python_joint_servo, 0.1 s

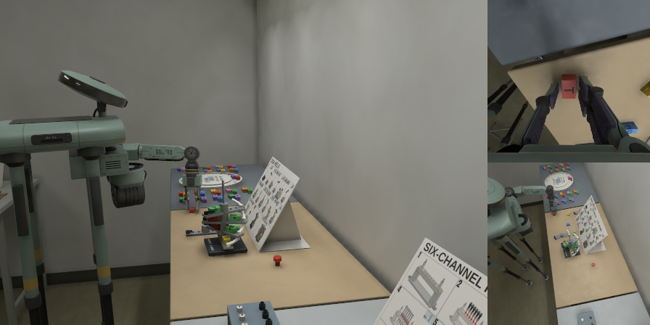R joints -98 106 85 120 62 87 -85, 534 198 878, -9 -19 -98, 90 -45 0, 35. Torso joints 613. Base. Camera 38 -1697 1478, 36 91 -20, 93 -38 -2
arm.servo_j([-1.717, 1.844, 1.485, 2.098, 1.082, 1.524, -1.481])
arm.gripper.move(0.035)
torso.move(0.613)
base.move(0.000, 0.000, 0.000)

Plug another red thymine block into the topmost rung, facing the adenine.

arm.servo_j([-1.717, 1.842, 1.488, 2.100, 1.085, 1.521, -1.482])
